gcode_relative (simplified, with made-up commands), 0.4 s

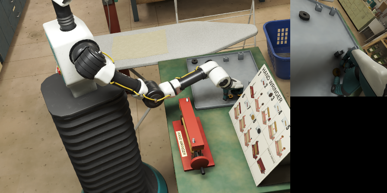R 626 -227 12, -1 0 -100, 95 31 -1, 20, tips 16 22 106, 17 72 108, 6 43 74, -10 40 66, -22 39 59. Base. Camera -160 -1373 1291, 22 72 -66, 90 -40 -14

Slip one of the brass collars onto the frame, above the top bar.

G91 G1 X-0.3 Y0.0 Z-9.4 A0.0 B0.0 C0.0 S20.3
